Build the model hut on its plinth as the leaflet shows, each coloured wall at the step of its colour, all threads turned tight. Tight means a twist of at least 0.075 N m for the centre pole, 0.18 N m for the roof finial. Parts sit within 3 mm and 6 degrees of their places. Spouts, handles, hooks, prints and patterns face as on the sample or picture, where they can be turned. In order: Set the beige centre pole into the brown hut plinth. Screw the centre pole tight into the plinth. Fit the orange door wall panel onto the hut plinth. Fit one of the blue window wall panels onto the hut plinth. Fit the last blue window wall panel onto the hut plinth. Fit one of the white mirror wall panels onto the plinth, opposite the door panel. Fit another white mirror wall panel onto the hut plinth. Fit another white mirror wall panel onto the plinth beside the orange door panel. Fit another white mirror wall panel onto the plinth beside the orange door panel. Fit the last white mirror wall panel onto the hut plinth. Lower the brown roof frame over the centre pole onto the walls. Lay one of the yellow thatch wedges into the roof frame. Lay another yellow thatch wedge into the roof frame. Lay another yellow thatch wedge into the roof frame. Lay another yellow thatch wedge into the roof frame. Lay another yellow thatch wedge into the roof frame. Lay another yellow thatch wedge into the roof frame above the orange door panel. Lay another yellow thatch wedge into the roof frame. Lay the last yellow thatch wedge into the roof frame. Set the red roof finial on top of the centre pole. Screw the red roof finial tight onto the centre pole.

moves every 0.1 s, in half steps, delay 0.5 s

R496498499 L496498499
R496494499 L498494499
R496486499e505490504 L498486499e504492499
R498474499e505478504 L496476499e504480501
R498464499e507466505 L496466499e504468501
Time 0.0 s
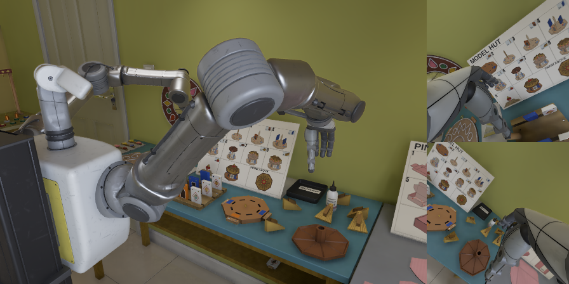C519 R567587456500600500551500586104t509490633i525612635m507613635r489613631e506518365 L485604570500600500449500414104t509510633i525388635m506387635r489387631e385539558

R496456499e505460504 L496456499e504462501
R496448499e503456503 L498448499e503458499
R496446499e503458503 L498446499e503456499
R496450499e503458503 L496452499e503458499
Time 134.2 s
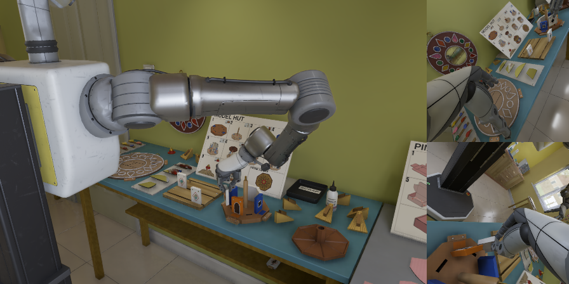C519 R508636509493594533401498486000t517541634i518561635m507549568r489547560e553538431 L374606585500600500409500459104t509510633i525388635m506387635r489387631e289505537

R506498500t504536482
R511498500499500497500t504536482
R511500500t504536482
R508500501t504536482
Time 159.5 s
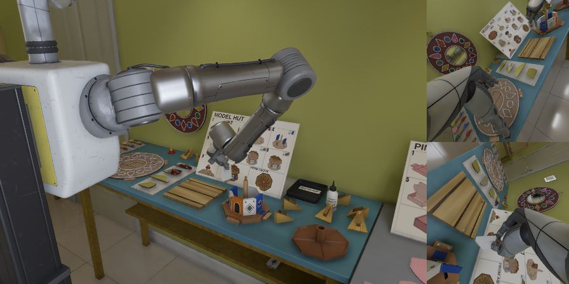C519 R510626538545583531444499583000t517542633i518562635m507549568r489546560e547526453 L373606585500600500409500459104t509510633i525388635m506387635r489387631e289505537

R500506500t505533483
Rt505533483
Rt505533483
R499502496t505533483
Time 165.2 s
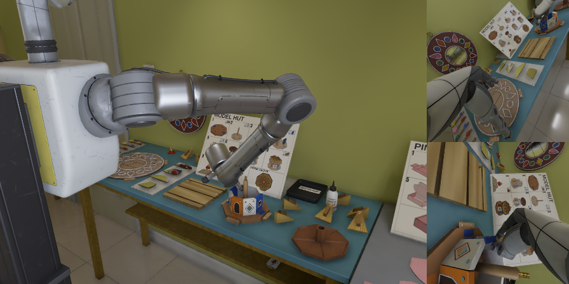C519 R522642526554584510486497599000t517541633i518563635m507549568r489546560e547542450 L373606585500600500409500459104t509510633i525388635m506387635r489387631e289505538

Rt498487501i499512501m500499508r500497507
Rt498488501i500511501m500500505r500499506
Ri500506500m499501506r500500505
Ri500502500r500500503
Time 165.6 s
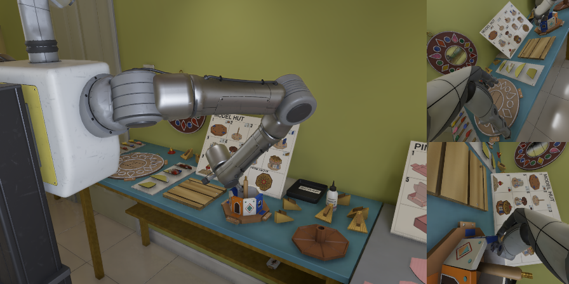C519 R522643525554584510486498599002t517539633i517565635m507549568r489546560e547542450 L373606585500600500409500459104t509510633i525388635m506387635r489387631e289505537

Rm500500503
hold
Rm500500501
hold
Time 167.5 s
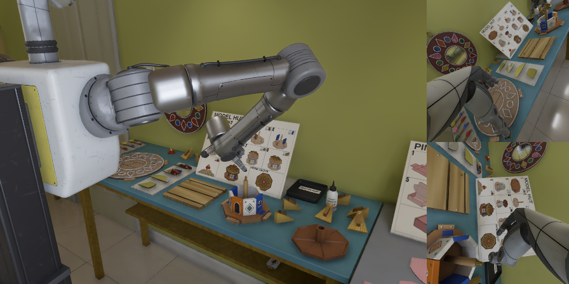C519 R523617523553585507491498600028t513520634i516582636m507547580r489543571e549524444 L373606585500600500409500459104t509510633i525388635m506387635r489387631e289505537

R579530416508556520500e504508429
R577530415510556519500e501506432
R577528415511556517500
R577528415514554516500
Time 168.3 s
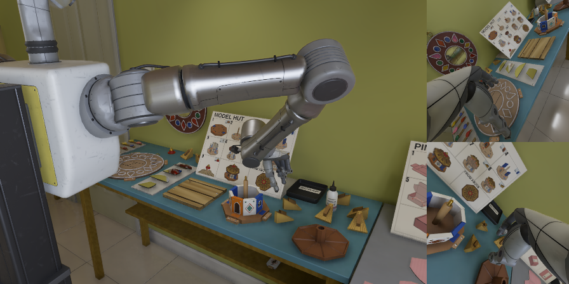C519 R554624490520597485564499577028t513520634i516582636m507547580r489543571e553521413 L374606585500600500409500459104t509510633i525388635m506387635r489387631e289505537

R553544436513540505500e498520482
R531544462508524501500e503524499
R511536487e505522515
R500520500e505512510
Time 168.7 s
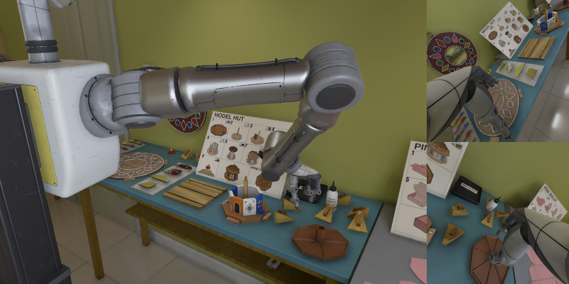C519 R570631472505600492590499545028t513520634i516582636m507547580r489543571e552521399 L374606585500600500409500459104t509510633i525388635m506387635r489387631e289505537

R498506499500500500500
hold
hold
R498496499
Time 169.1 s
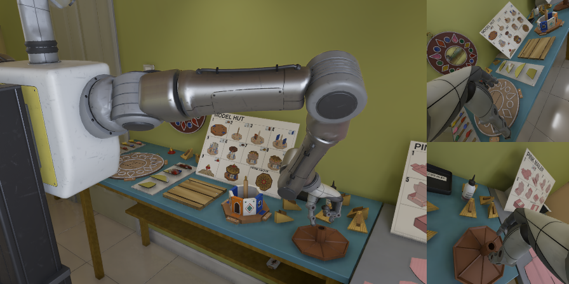C519 R579640461500600500598500521028t513520634i516582636m507547580r489543571e551525394 L374606585500600500409500459104t509510633i525388635m506387635r489387631e289505537

R498500499
R496512499
R494524498502498501500
R494528498
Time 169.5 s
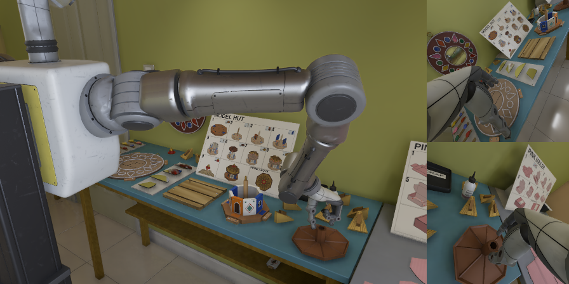C519 R579642461500600500598500521028t513520634i516582636m507547580r489543571e552527395 L374606585500600500409500459104t509510633i525388635m506387635r489387631e289505538

R497522497
R499512497
hold
hold
hold
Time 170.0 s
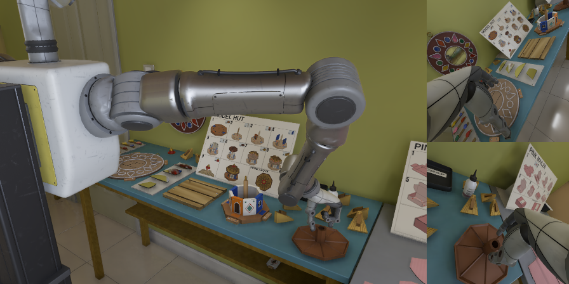C519 R579645461500600500598500522028t513520634i516582636m507547580r489543571e552528396 L374606585500600500409500459104t509510633i525388635m506387635r489387631e289505538

hold
hold
R498498499
hold
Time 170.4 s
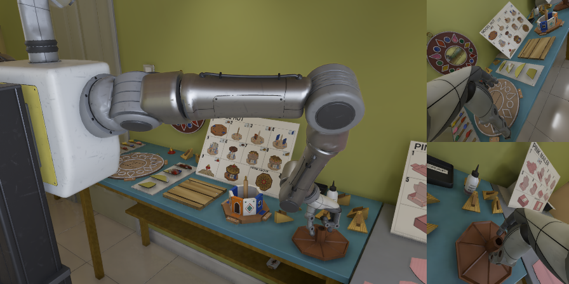C519 R579648461499600500598500522028t513520634i516582636m507547580r489543571e552531397 L374606585500600500409500459104t509510633i525388635m506387635r489387631e289505538

hold
Rt501504500i500496500
Rt501505500i500494500
Rt501505500i500494500
Rt501505500i500494500
Rt501504500i500494500
Rt501504500i500494500
Rt501504500i500494500
Rt501505500i500499499
Rt501507498i501491497m500500499
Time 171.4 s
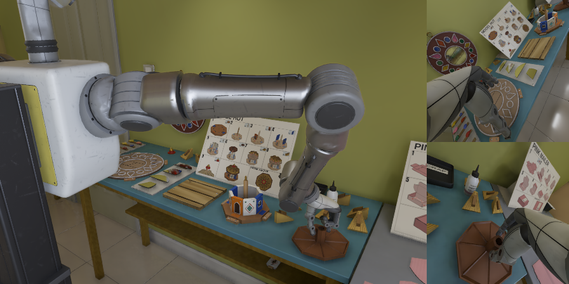C519 R579648461499600500598500522021t514524634i516576636m507547580r489543571e552531397 L374606585500600500409500459104t509510633i525388635m506387635r489387631e289505538

Rt501515496i502483495m500500497r500500497
R498498499t502521493i504476492
Rt502521494i504478493m500500497r500500497
Rt502522493m500500497r500500497
Rt502522493m500500497r500500497
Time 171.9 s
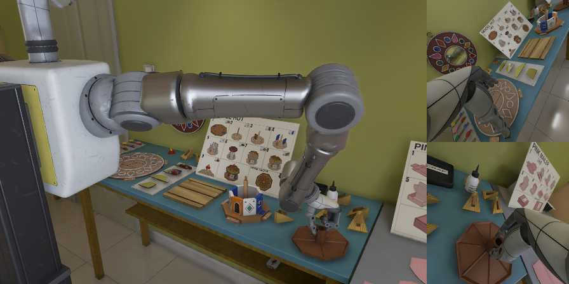C519 R579648461499600500598500522014t515529635i516571636m507547580r489543571e552531397 L374606585500600500409500459104t509510633i525388635m506387635r489387631e289505538

Rt502522493m500500497r500500497
Rt502521493m500500497r500501497
Rt502521493m500500497r500501497
Rt502521493m500500497
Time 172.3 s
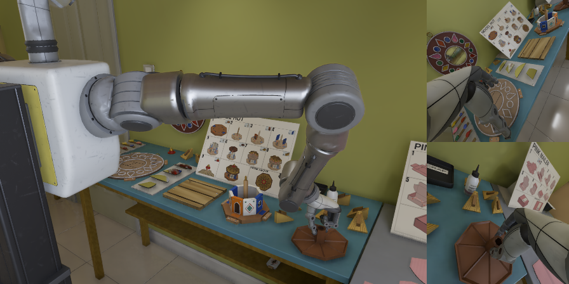C519 R579648461499600500598500522012t515530634i518569636m507547577r489543568e552531397 L374606585500600500409500459104t509510633i525388635m506387635r489387631e289505538

R498490499t502521494m500500497r500501498
R496474499t502521494m500501497
R488458510t502521494r500501499
R471448528500502500500t503521493m500501499r500502499
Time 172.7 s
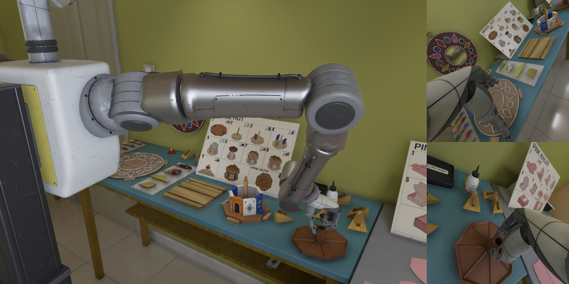C519 R578648461500600500598500522012t515530634i519569636m507547572r489544563e552531397 L374606585500600500409500459104t509510633i525388635m506387635r489387631e289505538

R452440544t503521493e501476520
R441432557498502499500t503522493e504474531
R435430564498504499500t503521494e505480540
R432434565e505486544
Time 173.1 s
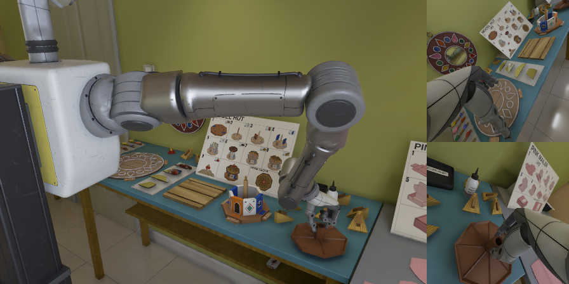C519 R578646461499600501598500522012t515530634i519569636m507548569r489545561e552529396 L374606585500600500409500459104t509510633i525388635m506387635r489387631e289505538

R431436567500502500500e505488551
R431436567500502500500e504486559
R431438569500504500500e503482573
R428444570
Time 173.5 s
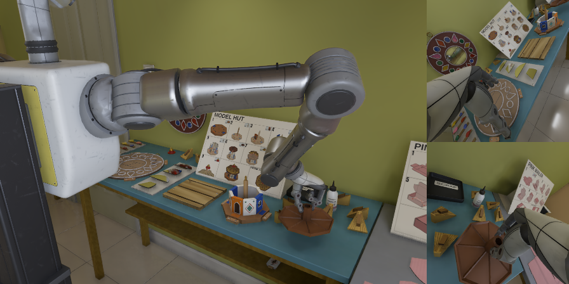C519 R570634470500600501598500521013t515530634i519569636m507548568r489547560e552524398 L374606585500600500409500459104t509510633i525388635m506387635r489387631e289505538

R425454573499502502500
R424464577499504502500
R424476575e487502606
R429488568500502500500e478504607
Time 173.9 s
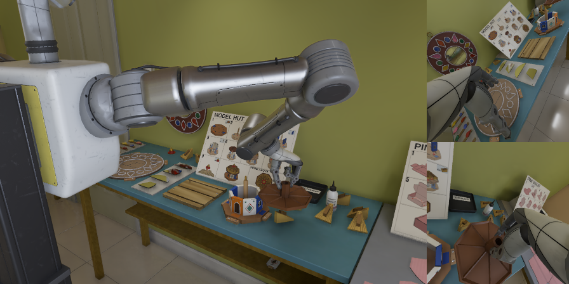C519 R553618486500600501598500518013t515530634i519569636m507548568r489547560e553521408 L374606585500600500409500459104t509510633i525388635m506387635r489387631e289505538

R442498556500502500500
R461506537500502500500
R479508518
hold
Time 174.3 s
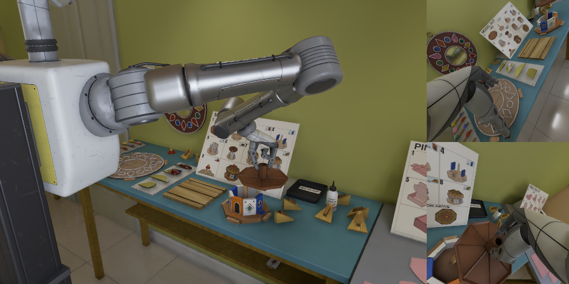C519 R537610502500600500599500515013t515530634i519569636m507548568r489547560e553519426 L374606585500600500409500459104t509510633i525388635m506387635r489387631e289504538

hold
hold
Rt505522493i501478492
hold
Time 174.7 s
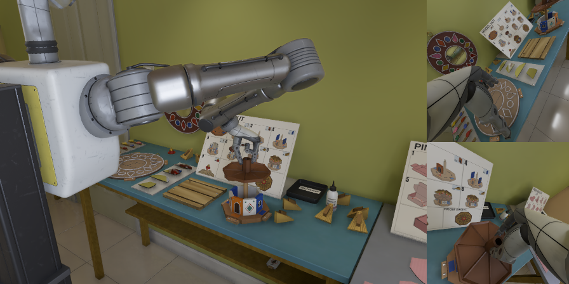C519 R526610513500600500599500514013t515530634i519569636m507548568r489547560e549521444 L373606585500600500409500459104t509510633i525388635m506387635r489387631e289505537

Rt505522494i502479493
Rt505522494
R501498496
hold
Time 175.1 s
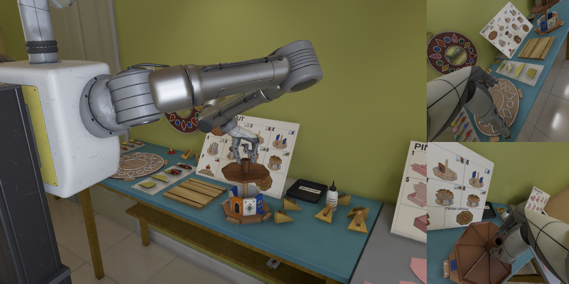C519 R526610513500600500599500514013t515530634i518569636m507548568r489547560e549521446 L374606585500600500409500459104t509510633i525388635m506387635r489387631e289505537

hold
hold
R499502496501500498500
R499506496501500496500
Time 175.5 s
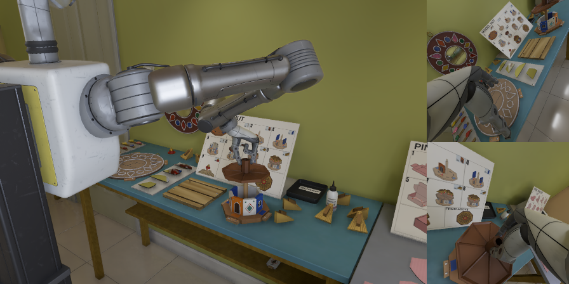C519 R526611513500600500599500514013t515530634i516569636m507548568r489547560e549521446 L373606585500600500409500459104t509510633i525388635m506387635r489387631e289505537

R499512496
R499516497
R499518497
R501518498
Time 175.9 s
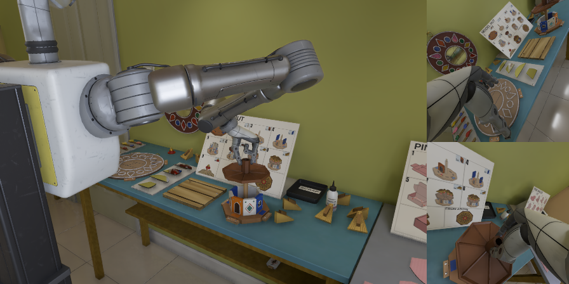C519 R526611513500600500599500514013t515530634i516570636m507548568r489547560e549521445 L374606585500600500409500459104t509510633i525388635m506387635r489387631e289505537

R501518498
R499520497
R499526497e498512510
R501530496
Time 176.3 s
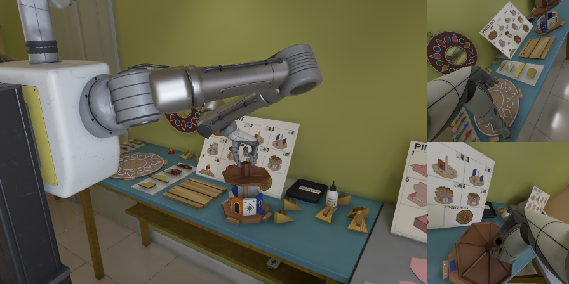C519 R526614513501600500599499514013t515530634i516570636m507548568r489547560e549524446 L374606585500600500409500459104t509510633i525388635m506387635r489387631e289505537

R501532496
R499532497
R499526497
R501522496
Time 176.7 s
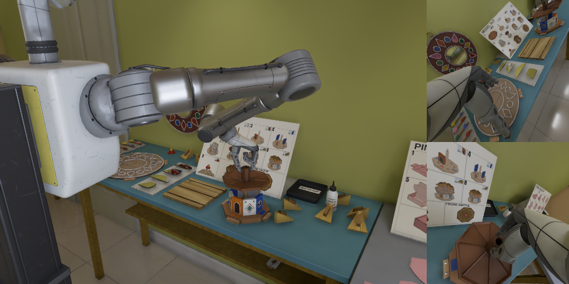C519 R526619513501600500599499514013t515530634i516570636m507548568r489547560e549527447 L374606585500600500409500459104t509510633i525388635m506387635r489387631e289505537

R501516498
R501514498
hold
hold
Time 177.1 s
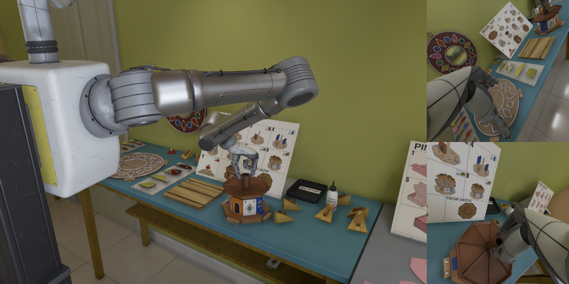C519 R526626513501600500599499514013t515530634i516570636m507548568r489547560e548531449 L374606585500600500409500459104t509510633i525388635m506387635r489387631e289505537

R499502496t504520494i503481494
Rt503515497i502487497
Rt500498502i500507502m500500502r500499502
Rt496480502i498530501m500499508r500498505
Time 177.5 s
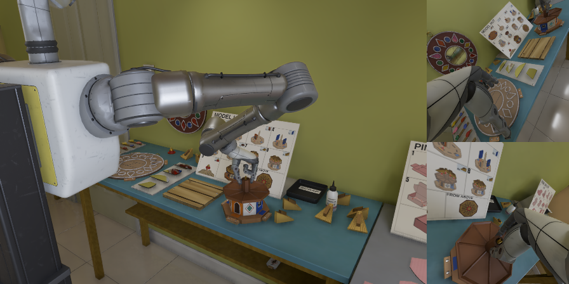C519 R526629513501600500599499514013t515530634i516569636m507548568r489547560e548535450 L374606585500600500409500459104t509510633i525388635m506387635r489387631e289505537

R501502498t494463499i499537498m500499510r500497508
Rt495468498i500526498m500500506r500499506
Ri502514497m500500505r500499506
Rt499492498i501507499
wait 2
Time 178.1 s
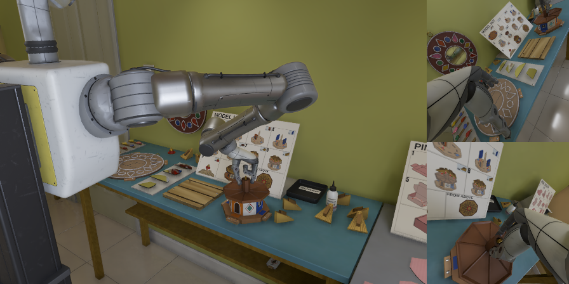C519 R526630513501600500599499514024t514525636i516581638m507548571r489546562e548535450 L373606585500600500409500459104t509510633i525388635m506387635r489387631e289505537

R501484498t500503500i500498500
R503468497500498500500t501506501i500496501e502476494
R515462495498496499500t501509500i500494500e504466489
R528462493496494499500t502510500i500494499
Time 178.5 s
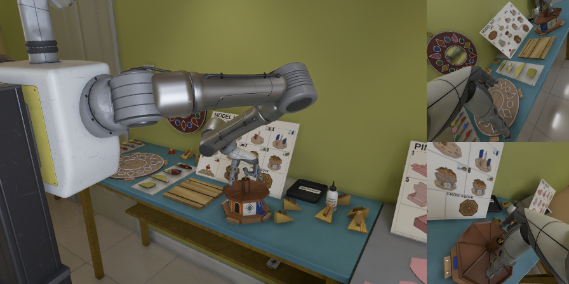C519 R526630513501600500599499514071t509492634i516611635m507547580r489544571e548535450 L373606585500600500409500459104t509510633i525388635m506387635r489387631e289505537

R550470492492490499500t502510500i500493499
R570480489490486498500t502510497i500492499
R586490486488482498500t502510493i500491496e511472457
R594496487486480497500t503510491i500490493e507480464
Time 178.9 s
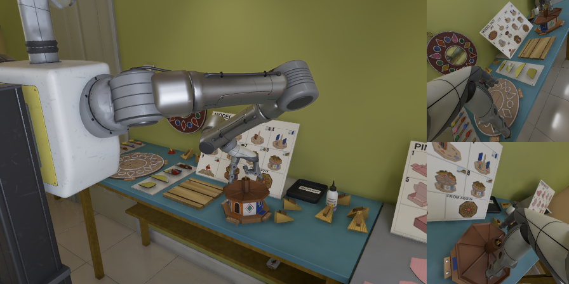C519 R526628513501600500599499514069t509493634i516608635m507547580r489544571e548532449 L374606585500600500409500459104t509510633i525388635m506387635r489387631e289505537

R596500488487480495500t502509491i500491490e508486465
R596504486487480495500t502510495i500491492e506492470
R595504485489480494500t502508498i501491496e504492478
R595508485488480493500i501490499
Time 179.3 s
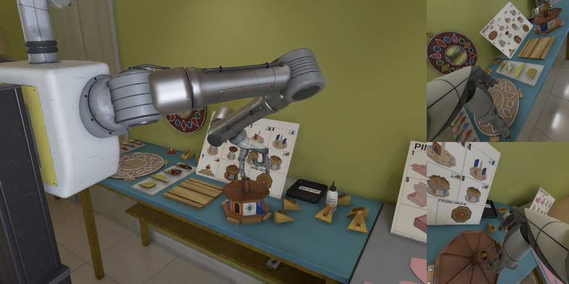C519 R536621512503600495598499522049t512507633i516597635m507547580r489544571e550526442 L373606585500600500409500459104t509510633i525388635m506387635r489387631e289505537

R595504485488480493500t500503500i501490500
R595506485488478493500t500503500i500495500
R595508485490478492500t501504500i501496500e501508496
R595510485490480492500e501508498
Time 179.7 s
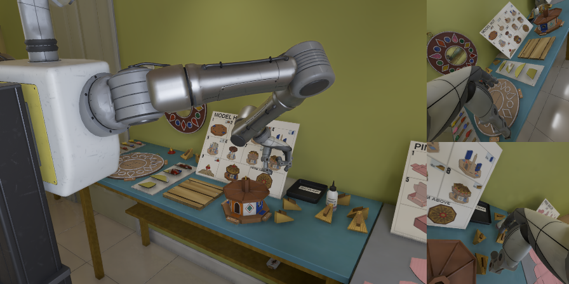C519 R557621509506599485593500536029t515520623i516583625m507547580r489544571e552522435 L374605585500600500409500459104t509510633i525388635m506387635r489387631e289504538

R592516486491480490500t501505500i500498500e501516504
R590524486491480490500t500503499i500496499e500524511
R586534486491482490500t500501500i500499500
R581542487491482490500t500501500
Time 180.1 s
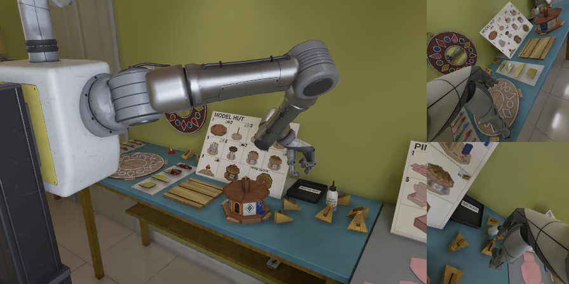C519 R578622506513596477586500550017t516526622i518572624m507547580r489544571e552522430 L374606585500600500409500459104t509510633i525388635m506387635r489387631e289504538

R572554488493484491500
R564560489495486492500
R550562490496488494500
R536562494498490495500
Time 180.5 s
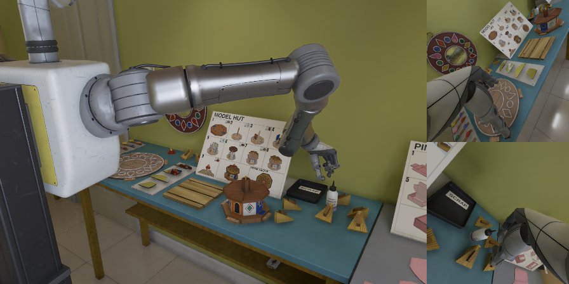C519 R598626503523593472578500563011t516531622i518569624m507547580r489544571e553524431 L374606585500600500409500459104t509510633i525388635m506387635r489387631e289505537

R518552496499494496500e489552524
R505538498e491538520
R498518499
R496506499
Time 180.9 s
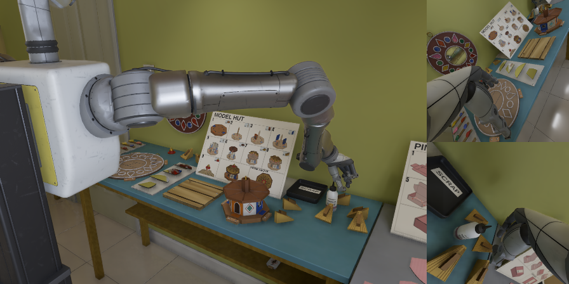C519 R615637501531590469570501572010t517532622i518569624m507547580r489544571e552535435 L374606585500600500409500459104t509510633i525388635m506387635r489387631e289505537

hold
hold
hold
hold
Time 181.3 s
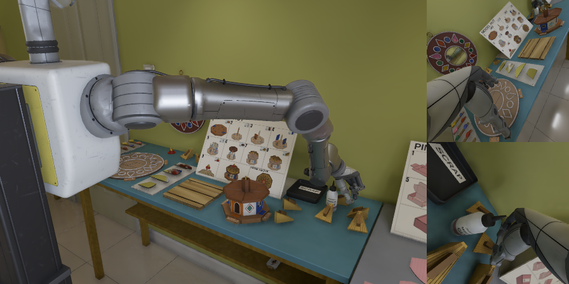C519 R621647500535588469566500575010t517532622i518569624m507547580r489544571e551545439 L374606585500600500409500459104t509510633i525388635m506387635r489387631e289505537

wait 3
R502506494
R506514489
R507522488500498500500
R506522489
R505518491
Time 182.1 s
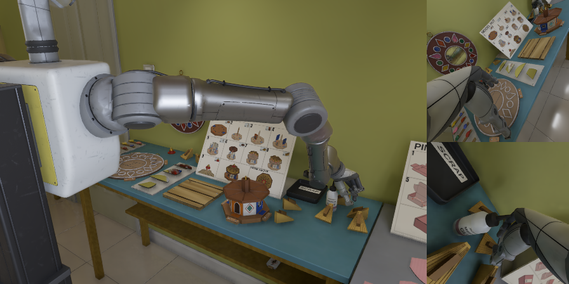C519 R621648500535588469566500575010t517532622i518569624m507547580r489544571e550546439 L374606585500600500409500459104t509510633i525388635m506387635r489387631e289505537

R505512493
R501504496
hold
hold
